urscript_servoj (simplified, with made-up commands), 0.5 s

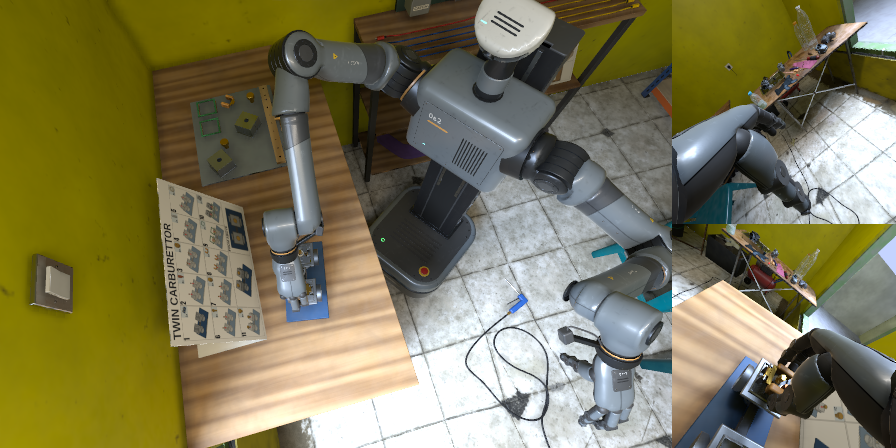R joints 117 53 -127 102 118 -16 5, 631 -83 117, 1 1 -100, 68 73 1, 43, tips 17 16 123, 26 75 125, 6 76 124, -13 42 56. L joints -15 71 34 130 51 -103 65, 423 509 239, 1 0 -100, -64 -77 0, 96, tips 17 13 122, 29 -106 123, 6 -107 125, -18 -107 121. Torso joints 606. Base. Camera 710 148 1064, -27 -28 -92, -66 75 -3
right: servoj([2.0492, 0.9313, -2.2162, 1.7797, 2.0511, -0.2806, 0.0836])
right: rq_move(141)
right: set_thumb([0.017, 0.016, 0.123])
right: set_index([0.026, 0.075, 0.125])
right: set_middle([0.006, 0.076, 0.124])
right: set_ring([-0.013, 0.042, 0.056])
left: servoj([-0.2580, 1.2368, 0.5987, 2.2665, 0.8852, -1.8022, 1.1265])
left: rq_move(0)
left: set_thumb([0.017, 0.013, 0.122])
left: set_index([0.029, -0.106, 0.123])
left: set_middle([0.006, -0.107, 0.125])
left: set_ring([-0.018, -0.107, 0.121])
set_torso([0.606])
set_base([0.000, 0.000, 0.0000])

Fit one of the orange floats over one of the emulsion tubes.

right: servoj([2.0407, 0.9218, -2.2222, 1.7755, 2.0436, -0.2701, 0.0901])
right: rq_move(180)
right: set_thumb([0.018, 0.020, 0.123])
right: set_index([0.026, 0.073, 0.125])
right: set_middle([0.006, 0.074, 0.124])
right: set_ring([-0.013, 0.041, 0.057])
set_base([0.000, 0.000, 0.0001])
